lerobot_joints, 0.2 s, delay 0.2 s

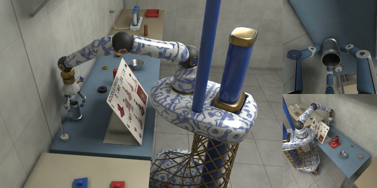R joints -50 65 -35 65 37 60 -140, 559 321 94, -1 0 -100, -89 45 1, 61, tips 0 -39 146, 33 19 147, -33 19 146. Torso joints 570. Base. Camera -318 1059 928, 43 -70 -58, -85 -52 -1
{"j1.pos": -50.3, "j2.pos": 65.5, "j3.pos": -34.9, "j4.pos": 65.1, "j5.pos": 37.0, "j6.pos": 60.2, "j7.pos": -140.0, "grip.pos": 43, "thumb_x.pos": 0.0, "thumb_y.pos": -39.2, "thumb_z.pos": 146.3, "index_x.pos": 33.4, "index_y.pos": 19.1, "index_z.pos": 146.6, "middle_x.pos": -33.4, "middle_y.pos": 19.2, "middle_z.pos": 146.1, "t1.pos": 569.8, "forward.pos": 0.0, "left.pos": 0.0, "turn_left.pos": 0.0}

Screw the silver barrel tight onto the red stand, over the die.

{"j1.pos": -50.2, "j2.pos": 66.0, "j3.pos": -34.5, "j4.pos": 65.2, "j5.pos": 37.1, "j6.pos": 59.4, "j7.pos": -140.1, "grip.pos": 33, "thumb_x.pos": 0.0, "thumb_y.pos": -32.3, "thumb_z.pos": 146.3, "index_x.pos": 26.9, "index_y.pos": 16.1, "index_z.pos": 146.6, "middle_x.pos": -28.0, "middle_y.pos": 16.4, "middle_z.pos": 146.1, "t1.pos": 569.8, "forward.pos": 0.0, "left.pos": -0.1, "turn_left.pos": 0.0}
